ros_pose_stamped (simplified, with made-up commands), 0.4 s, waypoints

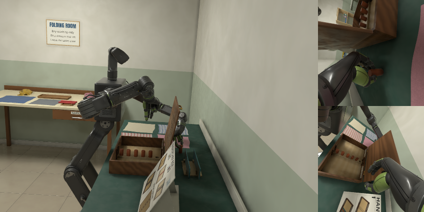R 271 -357 373, 1 0 -100, 30 95 0, 32, tips 15 23 124, 24 70 125, 7 70 125, -10 41 66, -21 39 60. L 510 68 53, 34 -36 -87, 72 69 -1, 18, tips 15 -28 124, 24 -60 125, 6 -63 125, -10 -40 64, -21 -39 58. Base. Camera 276 -1798 777, 3 97 -23, 100 -2 6
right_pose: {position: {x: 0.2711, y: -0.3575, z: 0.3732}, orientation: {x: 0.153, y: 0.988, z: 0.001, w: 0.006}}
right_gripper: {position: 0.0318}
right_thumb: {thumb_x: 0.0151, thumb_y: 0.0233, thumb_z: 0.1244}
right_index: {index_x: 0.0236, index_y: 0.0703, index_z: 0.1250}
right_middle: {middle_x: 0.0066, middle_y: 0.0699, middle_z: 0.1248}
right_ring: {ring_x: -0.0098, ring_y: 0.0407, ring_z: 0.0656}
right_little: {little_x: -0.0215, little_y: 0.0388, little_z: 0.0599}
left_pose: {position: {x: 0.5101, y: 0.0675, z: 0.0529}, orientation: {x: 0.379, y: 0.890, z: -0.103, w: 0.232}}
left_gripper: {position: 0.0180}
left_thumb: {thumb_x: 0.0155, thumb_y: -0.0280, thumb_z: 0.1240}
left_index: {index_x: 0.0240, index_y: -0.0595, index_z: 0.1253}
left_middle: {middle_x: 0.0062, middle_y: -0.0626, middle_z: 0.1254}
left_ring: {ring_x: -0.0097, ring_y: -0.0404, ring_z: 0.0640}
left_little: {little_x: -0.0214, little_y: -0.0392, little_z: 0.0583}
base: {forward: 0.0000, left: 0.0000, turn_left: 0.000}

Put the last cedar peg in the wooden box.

right_pose: {position: {x: 0.2710, y: -0.3574, z: 0.3733}, orientation: {x: 0.153, y: 0.988, z: 0.001, w: 0.006}}
right_gripper: {position: 0.0322}
right_thumb: {thumb_x: 0.0150, thumb_y: 0.0234, thumb_z: 0.1244}
right_index: {index_x: 0.0236, index_y: 0.0697, index_z: 0.1250}
right_middle: {middle_x: 0.0066, middle_y: 0.0700, middle_z: 0.1248}
right_ring: {ring_x: -0.0099, ring_y: 0.0407, ring_z: 0.0657}
right_little: {little_x: -0.0213, little_y: 0.0387, little_z: 0.0599}
left_pose: {position: {x: 0.5103, y: 0.0819, z: 0.0884}, orientation: {x: 0.372, y: 0.893, z: -0.100, w: 0.232}}
left_gripper: {position: 0.0024}
left_thumb: {thumb_x: 0.0173, thumb_y: -0.0506, thumb_z: 0.1164}
left_index: {index_x: 0.0220, index_y: -0.0485, index_z: 0.1213}
left_middle: {middle_x: 0.0052, middle_y: -0.0506, middle_z: 0.1204}
left_ring: {ring_x: -0.0096, ring_y: -0.0403, ring_z: 0.0595}
left_little: {little_x: -0.0204, little_y: -0.0402, little_z: 0.0553}
base: {forward: 0.0001, left: -0.0001, turn_left: 0.000}
